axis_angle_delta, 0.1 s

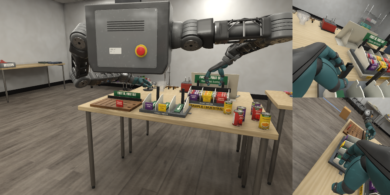R 372 -398 237, 0 0 -100, 14 99 0, 49, tips 15 15 124, 21 79 126, 4 79 125, -13 79 122. L 610 44 160, -15 -85 -50, -98 18 0, 17, tips 15 -32 123, 23 -64 125, 6 -64 124, -10 -40 66. Base. Camera -834 -244 431, 95 20 -24, 21 -98 0

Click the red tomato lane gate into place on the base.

right position: 0.0 0.0 0.0; gripper: 4.9; thumb: 0.0 0.0 0.0; index: 0.0 0.0 0.0; middle: 0.0 0.0 0.0; ring: 0.0 0.0 0.0
left position: -2.8 4.4 -1.5; rotation: 0.98 -0.17 -0.05 8.6; gripper: 2.2; thumb: -0.1 0.4 0.1; index: 0.0 -0.1 0.1; middle: 0.0 -0.2 0.1; ring: 0.0 0.0 0.0
base: 0.0 0.0 0.0
